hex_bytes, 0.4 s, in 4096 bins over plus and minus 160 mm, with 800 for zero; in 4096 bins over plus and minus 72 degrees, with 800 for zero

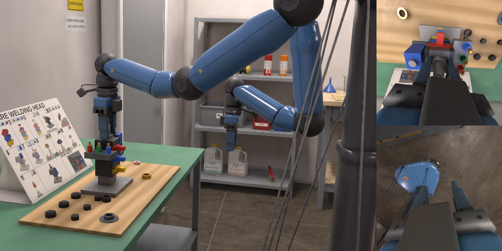R 175 425 1645, 0 100 0, 24 0 97, 53. L -254 336 1415, 0 100 0, -35 0 -94, 35. Base. Camera 1395, 1 21 98, 100 -3 0

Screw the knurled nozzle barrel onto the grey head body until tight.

8008008008008008006ED80380780180080080777E800800800
